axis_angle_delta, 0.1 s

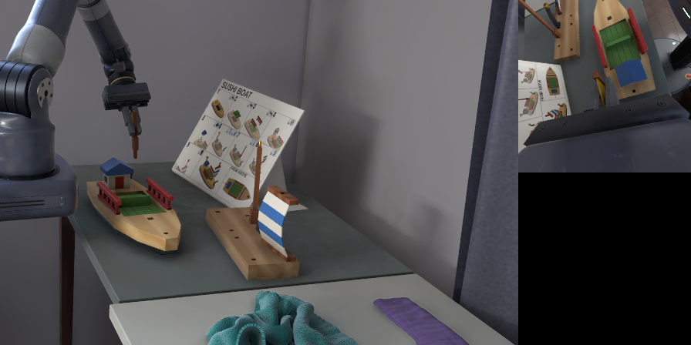R 377 210 185, 6 -66 -75, -100 0 -7, 7. Base. Camera -252 -1737 689, 43 86 -28, 90 -43 8

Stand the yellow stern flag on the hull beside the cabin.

position: -3.7 1.4 -1.8; rotation: -0.65 0.63 0.42 3.6; gripper: 0.0
base: 0.0 0.0 0.0
